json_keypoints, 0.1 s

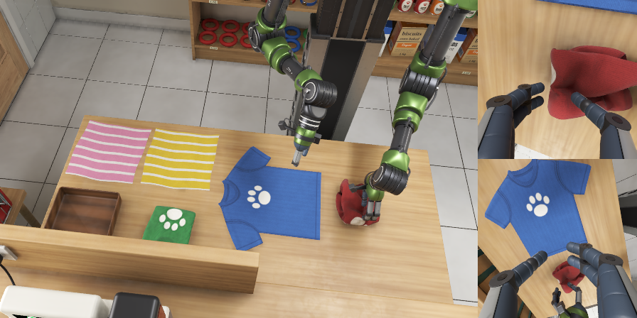R 336 -151 232, -1 0 -100, -94 34 1, 29, tips 0 -24 146, 12 22 147, -12 22 147. L 420 97 71, 21 1 -98, -98 -6 -21, 40, tips 0 30 145, 12 -28 146, -12 -28 147. Base. Camera 1114 -333 1356, -56 0 -83, -6 100 4
{"right": {"points": [336.6, -151.1, 352.1, 359.1, -159.5, 231.9, 312.8, -142.7, 232.2], "thumb": [0.0, -24.0, 145.6], "index": [11.5, 22.1, 146.7], "middle": [-11.5, 22.5, 146.5]}, "left": {"points": [394.5, 95.1, 188.4, 390.2, 94.7, 64.7, 449.1, 98.3, 77.4], "thumb": [0.0, 29.6, 145.1], "index": [11.5, -27.8, 146.5], "middle": [-11.5, -28.0, 146.5]}, "base": [0.0, 0.0, 0.000]}

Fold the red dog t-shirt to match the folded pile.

{"right": {"points": [336.7, -151.1, 352.0, 359.1, -159.4, 231.9, 313.2, -142.7, 232.1], "thumb": [0.0, -23.7, 145.5], "index": [11.5, 22.3, 146.6]}, "left": {"points": [379.5, 94.5, 205.0, 385.2, 94.8, 81.4, 443.3, 96.2, 98.9], "thumb": [0.0, 29.5, 145.0], "index": [11.5, -27.5, 146.4], "middle": [-11.5, -27.6, 146.5]}}
